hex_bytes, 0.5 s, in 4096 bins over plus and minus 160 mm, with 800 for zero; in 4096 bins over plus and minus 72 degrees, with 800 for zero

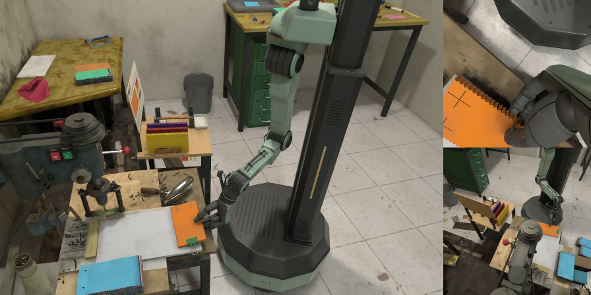R -57 1086 882, -86 45 -25, 43 89 12, 13, tips 19 39 149, 30 71 150, 8 71 150, -14 52 67. Base. Camera 1561, 2 62 79, 100 -3 0

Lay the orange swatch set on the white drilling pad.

7F78098A262E7FF8009148056FD7F57FA92C7F58018EE8098097D2885800800800
